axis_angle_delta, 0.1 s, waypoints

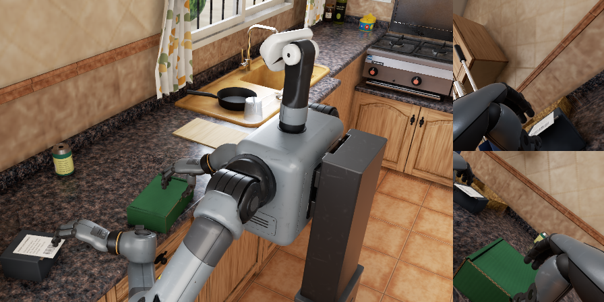R 444 -45 1005, 35 12 -93, 88 30 37, 51, tips 17 13 123, 27 80 125, 6 81 125, -16 80 121. L 525 321 999, 71 33 -62, -56 -27 -79, 31, tips 17 -23 123, 26 -71 125, 6 -70 125, -15 -71 121. Base. Camera -345 917 1866, 46 -73 -50, -84 -55 4

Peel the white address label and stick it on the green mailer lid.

right position: -0.8 1.4 -2.6; rotation: 0.23 -0.74 -0.64 2.5; gripper: 5.2; thumb: 0.0 0.0 0.0; index: 0.0 -0.1 0.0; middle: 0.0 -0.1 0.0; ring: 0.0 0.0 0.0
left position: 0.9 0.3 -1.6; rotation: 0.44 -0.90 0.00 3.6; gripper: 3.1; thumb: 0.0 0.0 0.0; index: 0.0 0.0 0.0; middle: 0.0 0.0 0.0; ring: 0.0 0.0 0.0
base: 0.0 0.0 0.0
